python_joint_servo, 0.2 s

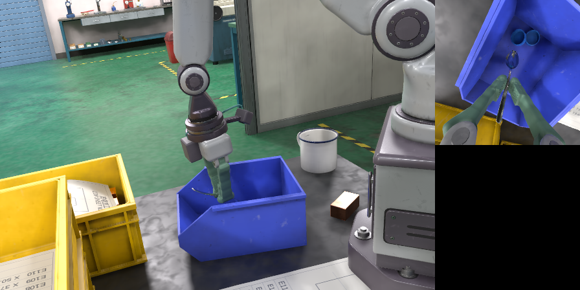R joints -4 49 123 -29 14 -16, 334 1 856, -7 -12 -99, -75 66 -3, 5. Camera 24 579 1208, 44 -82 -37, -90 -43 -11
arm.servo_j([-0.078, 0.852, 2.152, -0.507, 0.244, -0.274])
arm.gripper.move(0.005)

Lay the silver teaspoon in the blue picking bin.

arm.servo_j([-0.099, 0.871, 2.114, -0.448, 0.310, -0.272])
arm.gripper.move(0.000)
